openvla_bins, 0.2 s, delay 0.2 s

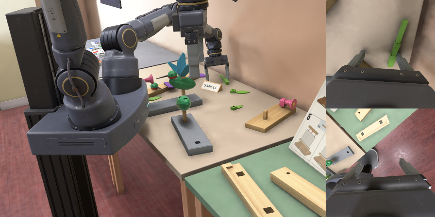R 75 -99 810, 10 92 39, -17 40 -90, 110. L 277 -145 1854, 12 98 14, 99 -13 7, 91. Base. Camera 633, -10 -92 -39

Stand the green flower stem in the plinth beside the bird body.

128 128 128 128 128 128 255 128 128 128 128 128 129 69 128 128 128
